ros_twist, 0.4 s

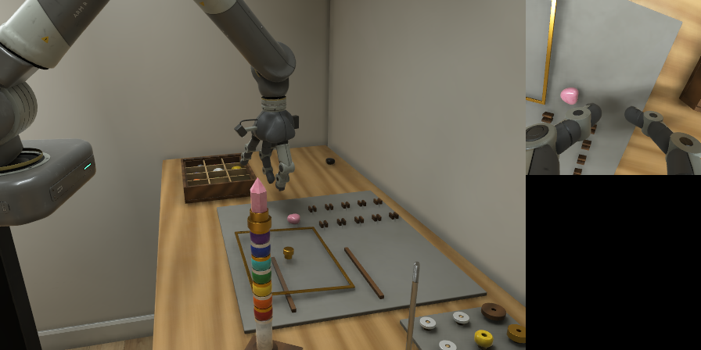R 556 267 103, -1 2 -100, -45 89 2, 28, tips 0 -27 176, 30 125 156, 0 24 178, -30 125 157. Base. Camera 555 -752 486, -3 94 -35, 100 2 -3

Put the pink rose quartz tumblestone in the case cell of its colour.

twist: {linear: {x: 0.087, y: -0.143, z: -0.035}, angular: {x: -0.01, y: -0.01, z: 0.91}}
gripper: {position: 0.028}
thumb: {thumb_x: 0.000, thumb_y: 0.000, thumb_z: 0.000}
index: {index_x: 0.000, index_y: 0.000, index_z: 0.000}
middle: {middle_x: 0.000, middle_y: 0.000, middle_z: 0.000}
ring: {ring_x: 0.000, ring_y: 0.000, ring_z: 0.000}
cmd_vel: {linear: {x: 0.000, y: 0.000}, angular: {z: 0.000}}
